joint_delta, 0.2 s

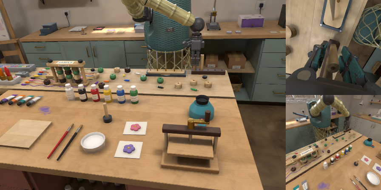R joints 118 11 62 115 -72 -60 12, 553 134 922, 0 0 -100, -99 16 0, 40. Torso joints 612. Base. Camera 1854 -112 1467, -86 -7 -51, -4 100 -7

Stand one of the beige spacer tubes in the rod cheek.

R500500500500500500500460 B500500500
